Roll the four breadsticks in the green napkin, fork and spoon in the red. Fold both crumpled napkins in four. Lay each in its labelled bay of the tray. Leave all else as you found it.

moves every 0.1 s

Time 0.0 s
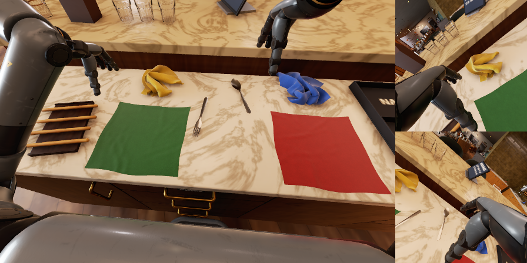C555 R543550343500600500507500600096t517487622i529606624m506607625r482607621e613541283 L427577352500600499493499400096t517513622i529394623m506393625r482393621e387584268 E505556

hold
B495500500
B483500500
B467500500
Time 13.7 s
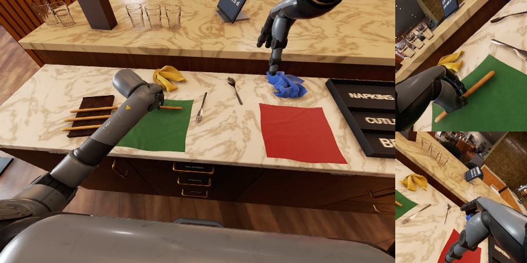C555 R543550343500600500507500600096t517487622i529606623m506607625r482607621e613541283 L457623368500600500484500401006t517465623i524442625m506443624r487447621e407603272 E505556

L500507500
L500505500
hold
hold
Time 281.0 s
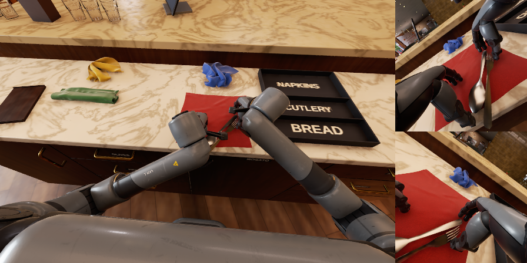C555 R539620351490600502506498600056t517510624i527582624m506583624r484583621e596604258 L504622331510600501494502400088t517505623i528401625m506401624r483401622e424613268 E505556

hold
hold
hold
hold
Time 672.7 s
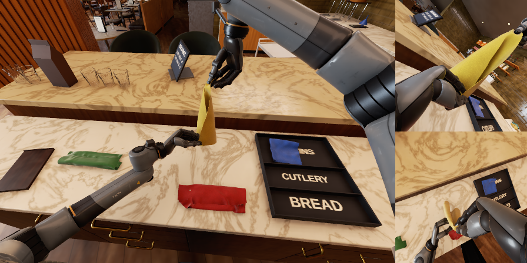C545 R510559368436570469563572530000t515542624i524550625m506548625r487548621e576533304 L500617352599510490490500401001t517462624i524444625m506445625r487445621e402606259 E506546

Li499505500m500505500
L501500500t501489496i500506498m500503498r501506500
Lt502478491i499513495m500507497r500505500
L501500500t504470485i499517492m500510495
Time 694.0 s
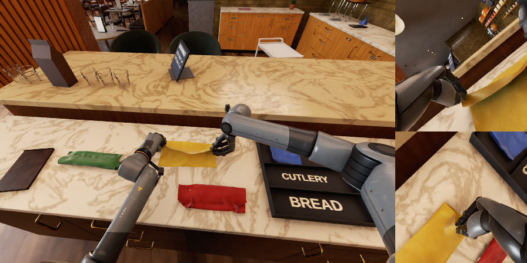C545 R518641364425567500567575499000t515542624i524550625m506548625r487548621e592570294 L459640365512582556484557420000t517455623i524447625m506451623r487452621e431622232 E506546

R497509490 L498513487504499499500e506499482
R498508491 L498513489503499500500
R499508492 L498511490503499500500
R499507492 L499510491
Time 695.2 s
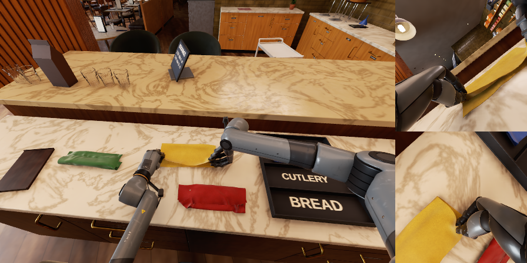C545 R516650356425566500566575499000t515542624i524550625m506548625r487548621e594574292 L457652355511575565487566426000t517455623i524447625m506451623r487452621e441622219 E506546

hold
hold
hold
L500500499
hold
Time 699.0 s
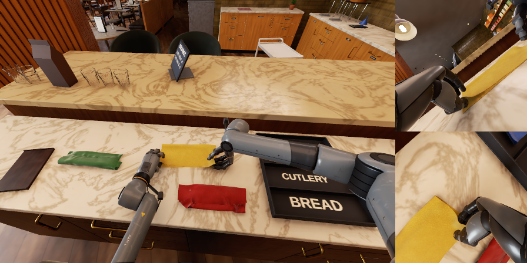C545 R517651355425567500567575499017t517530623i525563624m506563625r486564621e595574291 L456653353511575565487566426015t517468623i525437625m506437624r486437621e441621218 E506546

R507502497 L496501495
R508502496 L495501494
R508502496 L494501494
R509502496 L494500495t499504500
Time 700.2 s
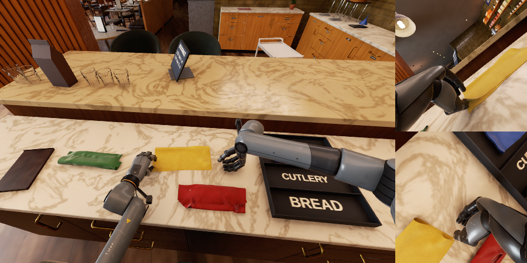C545 R529649352425567500567575499019t517530623i525563624m506568626r486564621e603571285 L448651347510579560487561422018t516472624i525437625m506437624r486437621e431618212 E506546

R509494499m500496499 L493492497496500501500t501497499
R507495499m500496499 L494494498496500501500
R505496499 L496496499
L499498500499500500500
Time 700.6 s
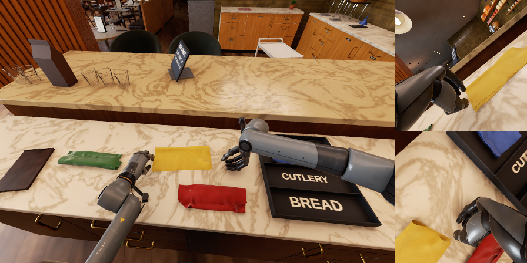C545 R531647352425567500567575499017t517530623i525563624m506564625r486564621e605570284 L446648346510582556486557419016t517469623i525437625m506437624r486437621e425616213 E506546

hold
R500500500
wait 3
L499500500
L499500499
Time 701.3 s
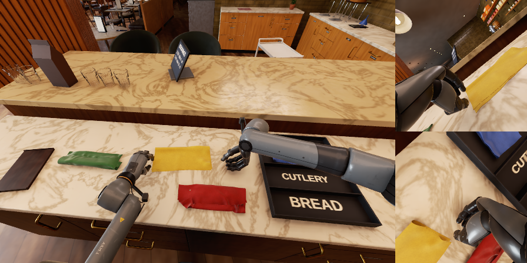C545 R532647352425567500567575499017t517530623i525563624m506564625r486564621e606570284 L446648346510582556486557419016t517469623i525437625m506437624r486437621e425616213 E506546

hold
hold
hold
R500497501500497499500t500494500i501506500m500506500r499506500
R500494502500495497500t500488500i501512500m500512500r499510500
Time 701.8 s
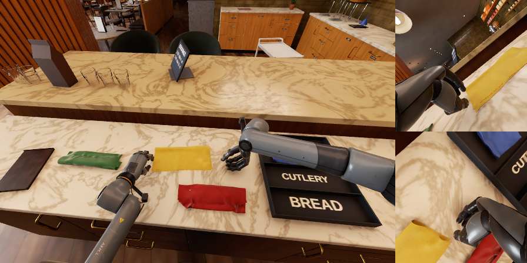C545 R532646352426567499567574500019t517529623i525564624m506565625r486565621e605569284 L446648346510582556486557419016t517469623i525437625m506437624r486437621e425616212 E506546

R500491502501492495500t500484500i502516500m500516500r499512500
R499488502501490493500t500483500i502516500m500515500r499516500
R499486503501488492500i501511500m500511500e492487512
R499485504501487491500r499508500
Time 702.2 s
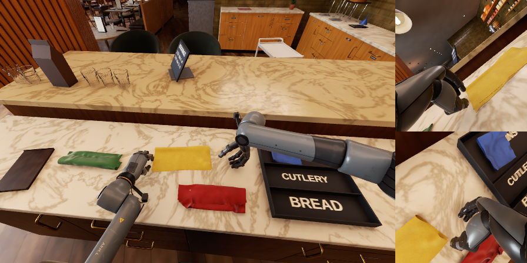C545 R532642352433574490573567511056t517511624i527583625m506583625r484582621e603566288 L446648346510582556486557419016t517469623i525437625m506437624r486437621e425616212 E506546

R499486504501486491500t500498500
R499487503502486492500
R499488503503486492500
R499489502503486493500 L500499500
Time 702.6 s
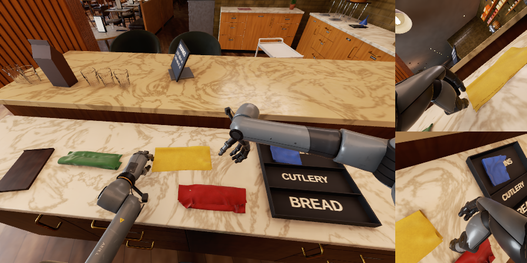C545 R532636353447582480577557529060t517508624i527585624m506585625r484585621e600561291 L446649346510582556486557419016t517469623i525437625m506437624r486437621e425616212 E506546

R498490502503486493500
R498492502503485494500
R498495503503485494500
R499496503503485495500
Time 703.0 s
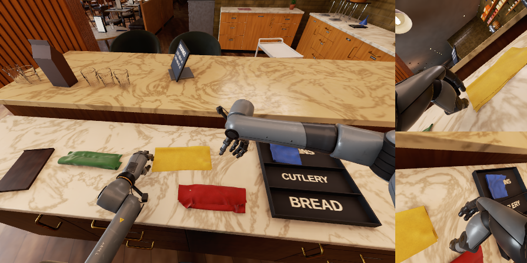C545 R532633354460588473573548548060t517508624i527585624m506585625r484585621e598559294 L446648346510582556486557419016t517469623i525437625m506437624r486437621e425616212 E506546

R498497502504485495500
R496498502504485495500
R494498502504485496500
R493498502504484496500e497494503
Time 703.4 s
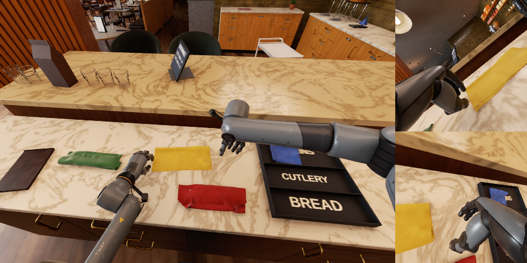C545 R530632355473592471563540567060t517508624i527585624m506585625r484585621e596558295 L446648346510582556486557419016t517469623i525437625m506437624r486437621e425616213 E506546

R492498502505484496500
R491498503505484497500
R491498502505484497500
R490498502505484498500
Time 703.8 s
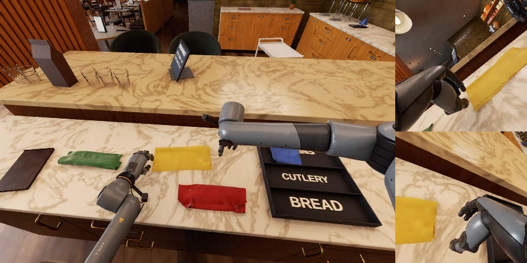C545 R528631356484595472549532581060t517508624i527585624m506585625r484585621e595556296 L446648346510582556486557419016t517469623i525437625m506437624r486437621e425616212 E506546

R489499502505484498500
R488499502505483498500
R488499502505483499500
R488499502505483499500e499496501
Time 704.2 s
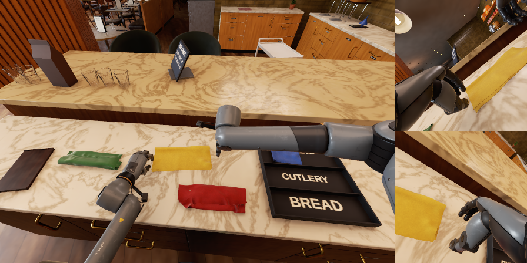C545 R522631357494597478525523594060t517508624i527585624m506585625r484585621e594556296 L446648346510582556486557419016t517469623i525437625m506437624r486437621e425616212 E506546

R487499502505484499500
R487498502504484500500
R487500502504483501500
R488499502504483501500
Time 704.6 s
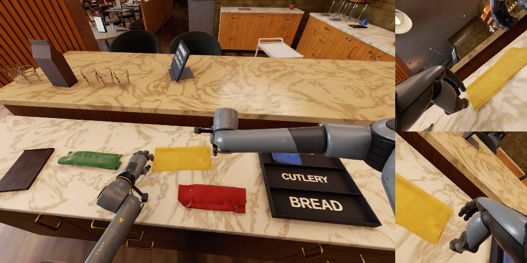C545 R517630359500599484500516599060t517508624i527585624m506585625r484585621e593555297 L446648346510582556486557419016t517469623i525437625m506437624r486437621e425616212 E506546

R488500501504483500500
R487499502503484501500
R487500501503484501500
R488500501503484501500
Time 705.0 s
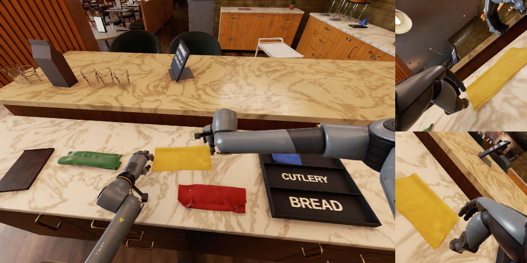C545 R511630359503599489476511596060t517508624i527585624m506585625r484585621e593556297 L446648346510582556486557419016t517469623i525437625m506437624r486437621e425616212 E506546

R489500500502484501500e499496501
R489500501502484501500e499495501
R489501501502483501500e496497503
R489502500501484501500
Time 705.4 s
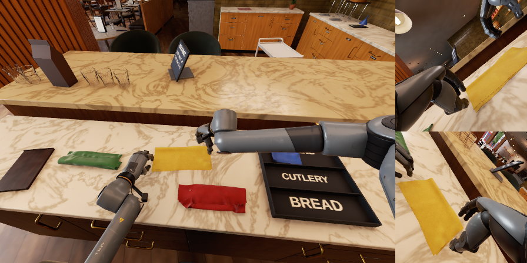C545 R507630360504600493452508587060t517508624i527585624m506585625r484585621e592554298 L446648346510582556486557419016t517469623i525437625m506437624r486437621e425616212 E506546

R489503501501484502500
R488505500501484502500
R488506500501484501500
R488506501501484501500
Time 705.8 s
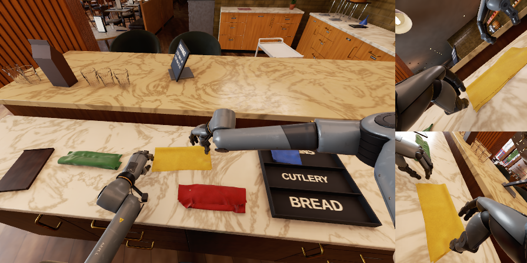C545 R501633360504600496432506573060t517508624i527585624m506585625r484585621e589554300 L446648346510582556486557419016t517469623i525437625m506437624r486437621e425616212 E506546

R487507501501484502500
R488508501501484502500
R488509501501484501500e484496508
R488509501501484501500
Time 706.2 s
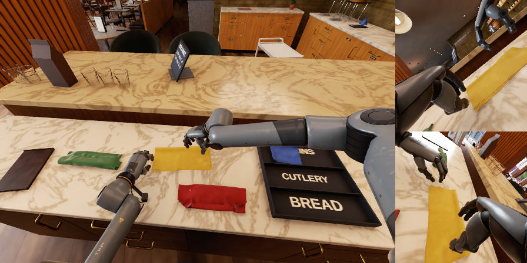C545 R497636360503600498418503557060t517508624i527585624m506585625r484585621e584553302 L446648346510582556486557419016t517469623i525437625m506437624r486437621e425616212 E506546

R487509501501483501500
R486510501500483501500
R486510501500484501500
R486511500500484501500
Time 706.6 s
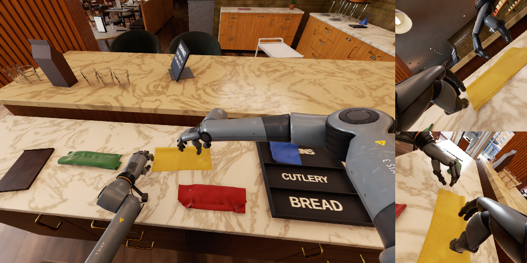C545 R490640361501600499405502533060t517508624i527585624m506585625r484585621e576556304 L446648346510582556486557419016t517469623i525437625m506437624r486437621e425616212 E506546

R486512501501484501500
R486512501501484501500
R487511501500484500500
R488510501500486500500
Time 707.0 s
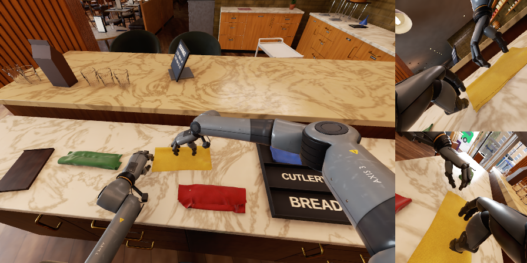C545 R484646361501600500400501509060t517508624i527585624m506585625r484585621e567566305 L446648346510582556486557419016t517469623i525437625m506437624r486437621e425616212 E506546

R490508500500489500500
R493505500500492500500
R497502500
R499500500
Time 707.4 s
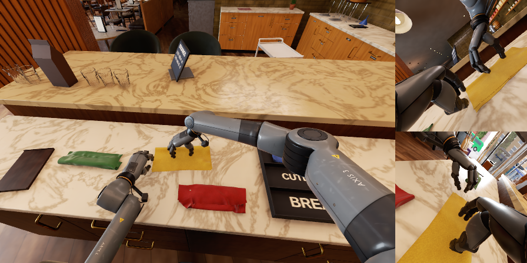C545 R481648361500600500400500497060t517508624i527585624m506585625r484585621e561569304 L446648346510582556486557419016t517469623i525437625m506437624r486437621e425616212 E506546

hold
hold
R500501500
R500503500
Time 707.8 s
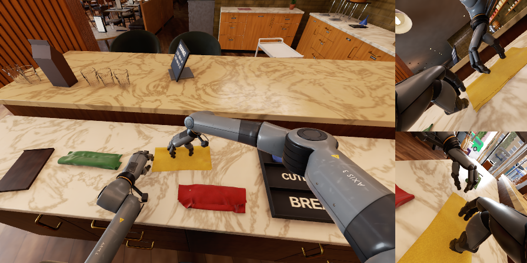C545 R481649361501600500400501497060t517508624i527585624m506585625r484585621e561569304 L446648346510582556486557419016t517469623i525437625m506437624r486437621e425616212 E506546

R500504500
R501505500500500501500
R501506500
R500506500
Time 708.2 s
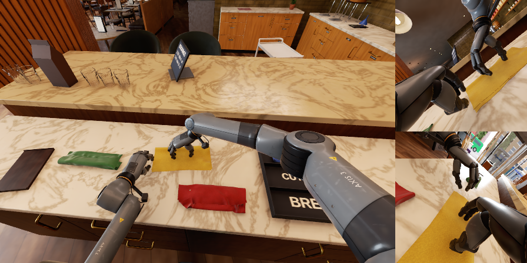C545 R481651361500600500400500497060t517508624i527585624m506585625r484585621e560571304 L446648346510582556486557419016t517469623i525437625m506437624r486437621e425616212 E506546

R500505500
R500505499
R500504499
R500504500
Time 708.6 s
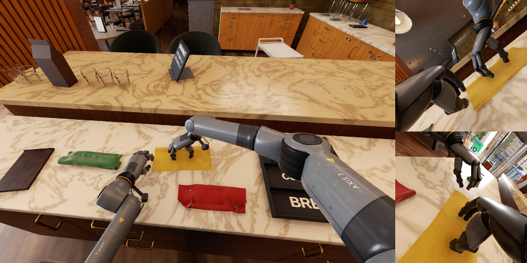C545 R481653361500600500400500497060t517508624i527585624m506585625r484585621e560572303 L446648346510582556486557419016t517469623i525437625m506437624r486437621e425616212 E506546

R500503500
R500503500
hold
R501503500
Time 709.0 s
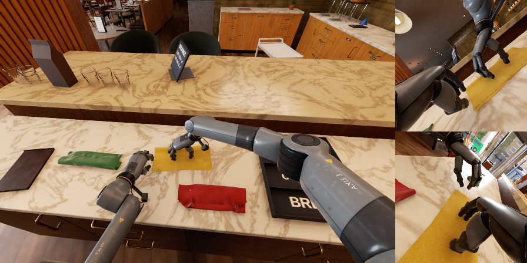C545 R481654361500600500400500497060t517508624i527585624m506585625r484585621e559573303 L446648346510582556486557419016t517469623i525437625m506437624r486437621e425616213 E506546

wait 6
R500503500
hold
R501503500
hold
hold
Rt500506500i499494500m500495500r500494500
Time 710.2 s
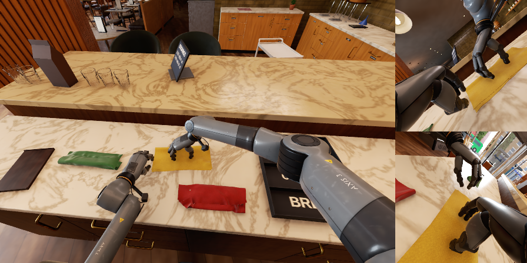C545 R481654361499600500400499497060t517508624i527585624m506585624r484585621e559573303 L446648346510582556486557419016t517469623i525437625m506437624r486437621e425616213 E506546

Rt500512500i499488500m500489500r501489500
Rt500513500i499488500m500488500r501488500
Rt500506500i500498500m500499500r500496500
R500504500t501516498i499493499m500498500r500496500
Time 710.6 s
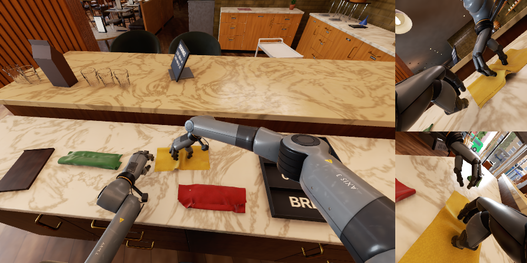C545 R481654362500600500400500497042t516517624i526575625m506576624r485574621e559573304 L446648346510582556486557419016t517469623i525437625m506437624r486437621e425616213 E506546

Rt502527493i499487497m500494498r500497500
Rt503528492i499484496m500492498
Rt502518495i499488498m500492499r500495500
Rt500502500i500496500r501494500
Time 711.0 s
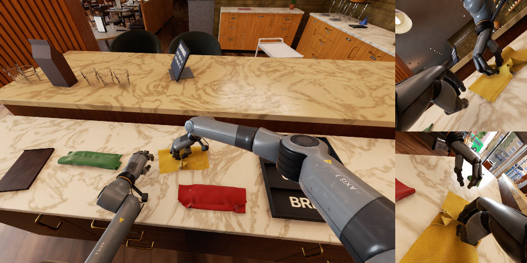C545 R481654361500600500400500497005t519543618i525561622m506567622r485569621e559573303 L446648346510582556486557419016t517469623i525437625m506437624r486437621e425616212 E506546

Rt499495503i500500501m500498501r501494500
Rt499493503i500501501m500499501r501494500
Rt499493503m500499501
Rt500494502i500502501r500496500
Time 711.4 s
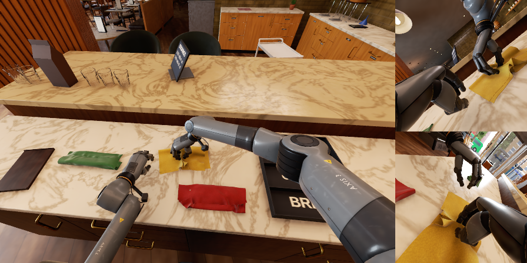C545 R481654362499600500400499497011t517536621i525561623m506565623r486562621e558574303 L446648346510582556486557419016t517469623i525437625m506437624r486437621e425616213 E506546

Rt500495501m500500501
Rt500495501i500502501
Rt499495501i500502501
Ri500502501
Rm500501501
Rt500497501i500503501
Rt500497501
hold
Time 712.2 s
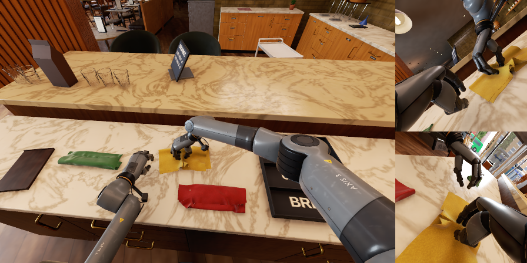C545 R481654362499600500400499497017t517531623i525563624m506566624r486561621e559573303 L446648346510582556486557419016t517469623i525437625m506437624r486437621e425616213 E506546

R501503500t500497501
R501502500
Re500497501
hold
hold
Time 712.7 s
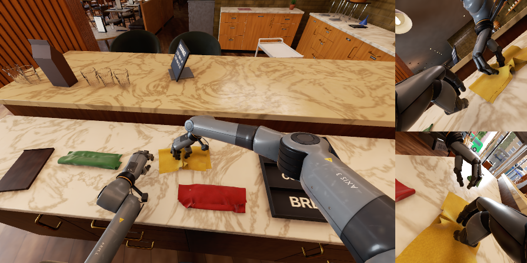C545 R481654362500600500400500497019t517529623i525564624m506566624r486561621e559572304 L446648346510582556486557419016t517469623i525437625m506437624r486437621e425616213 E506546

R501502500
hold
R501501500
Rr500499500
R501501500
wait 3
Rt500498500i500502500m500501500r500502500
Rt500491501i501509501m500508501r499511501
Rt500481501i502519501m500516501r498520501
